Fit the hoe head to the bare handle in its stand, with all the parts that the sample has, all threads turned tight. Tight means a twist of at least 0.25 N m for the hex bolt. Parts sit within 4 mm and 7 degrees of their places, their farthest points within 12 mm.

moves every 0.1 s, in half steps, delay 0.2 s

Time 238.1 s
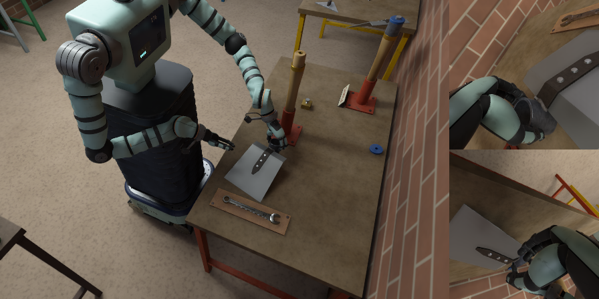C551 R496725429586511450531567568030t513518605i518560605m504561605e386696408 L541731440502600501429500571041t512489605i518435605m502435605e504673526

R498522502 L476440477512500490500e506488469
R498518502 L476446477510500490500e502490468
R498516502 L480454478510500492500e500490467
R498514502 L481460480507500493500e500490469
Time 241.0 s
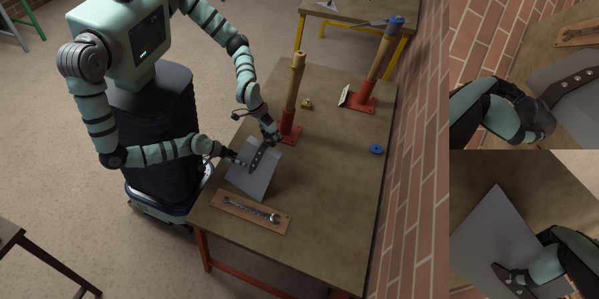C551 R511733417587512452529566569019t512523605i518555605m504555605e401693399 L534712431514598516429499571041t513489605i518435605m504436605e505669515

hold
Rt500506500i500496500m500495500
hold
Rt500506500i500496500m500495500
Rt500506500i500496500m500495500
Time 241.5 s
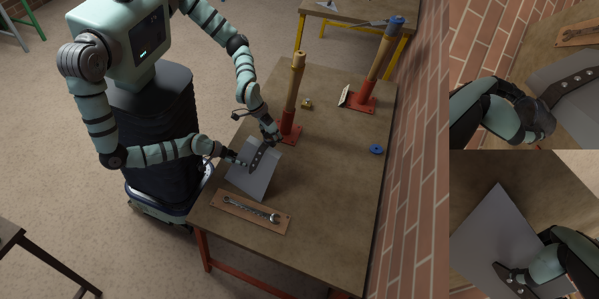C551 R511733417587512452529566569013t512527605i518553605m504552605e401693399 L534712431514598516429498571041t513489605i518435605m504436605e505669515

Rt500505500i500496500m500495500
Rt500505500i500495500m500495500
Rt500505500i500495500m500495500
Rt500501500i500495500m500496500
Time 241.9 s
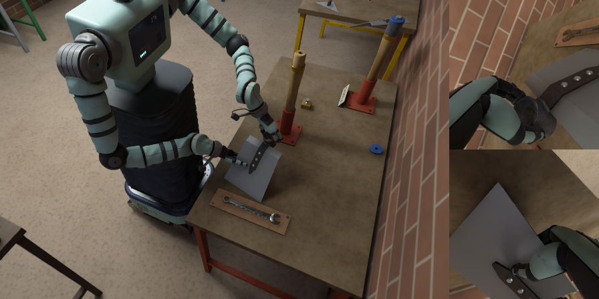C551 R511733417587512452529566569002t512532605i518548605m504546605e401693399 L534712431514598516429499571041t513489605i518435605m504436605e505669515

Ri500495500m500500499
Rt502518493i499492496m500495497
Rt504532483i498483490m500490494
Rt506540474i498477485m500486492
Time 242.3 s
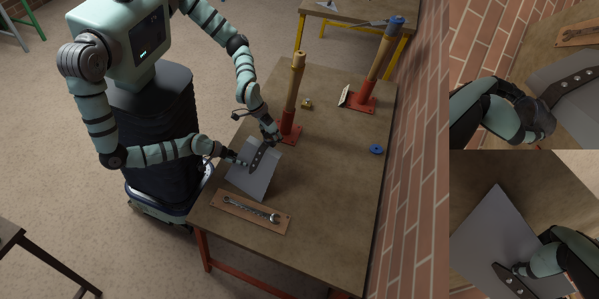C551 R511733417587512452529566569000t513533605i518544606m504545605e401693399 L534712431514598517429498570041t513489605i518435605m504436605e505669515

Rm501486492
hold
hold
hold
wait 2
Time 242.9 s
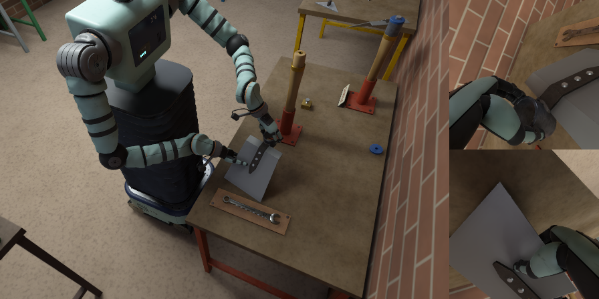C551 R511733417587512452529566569000t512536604i517544605m503545605e401693399 L534712432514598516429499571041t513489605i518435605m504436605e505669515

R500494502498500502500 L500494502498498502500t505458484
R502492500495500503500 L503494505495498503500
R502488500495498503500 L505494507493498503500
R502484500493498505500t506536476i498476485m502485491 L505494507493498505500
R502484500491498504500 L504494509493498505500
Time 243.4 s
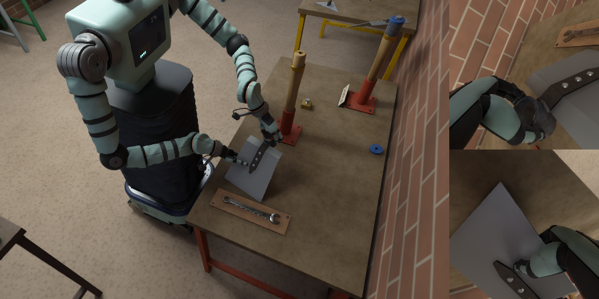C551 R511733417587513452528568568000t513537604i517545605m503545606e402693398 L535713432512598514428499570041t513489605i518435605m504436605e505669517

R502484502493498505500 L504494509491500504500
R504484503493498505500 L504494509491500504500
R504486503493498505500t505535477m502484490 L506496509491498506500
R504486503493500505500 L504496509491498506500
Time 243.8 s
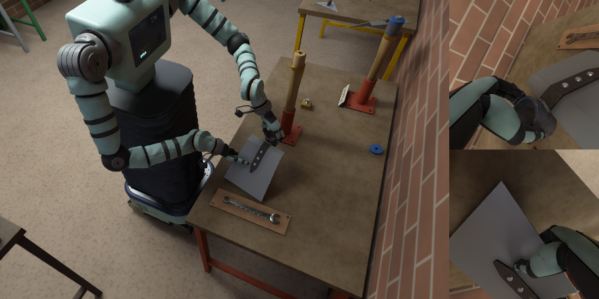C551 R512731417587514452523573564000t513537604i518545605m502545606e405692396 L536713433508599509428500569041t513489605i518435605m504435605e506669520

R502484500493500505500 L505494507491498504500
R502482502493498505500 L505494507493498503500
R502484502493498505500 L504496509493498503500
R502488502495500503500 L503496507493500503500
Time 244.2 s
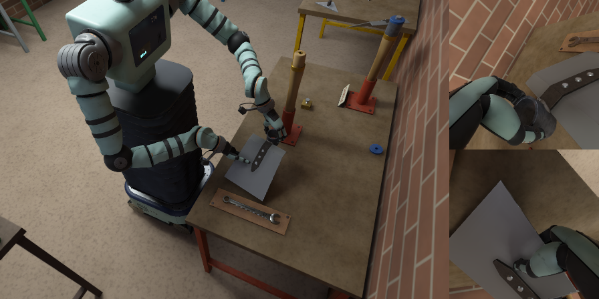C551 R513729417587515452520578560000t513538604i518546605m504546606e407691395 L538713434503600504427500568041t513489605i518435605m504435605e506670523

R502490502496500501500 L501494504493500503500
hold
R498492502500500500500
Rt504534478i498474484m500483490
